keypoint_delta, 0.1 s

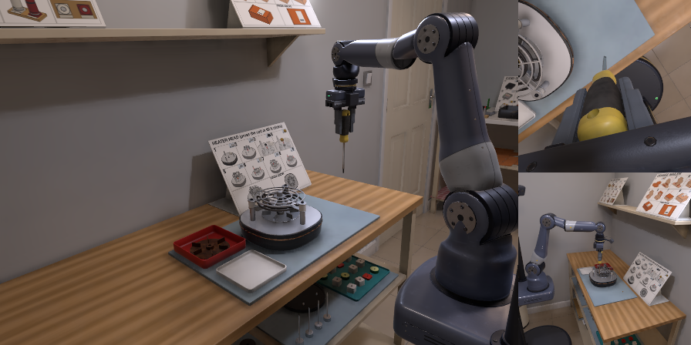R 251 244 1127, 0 100 2, 92 0 40, 33. Base. Camera 571, -2 31 95, 100 5 0

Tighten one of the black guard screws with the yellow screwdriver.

R495500501531501512470501489 B500500500
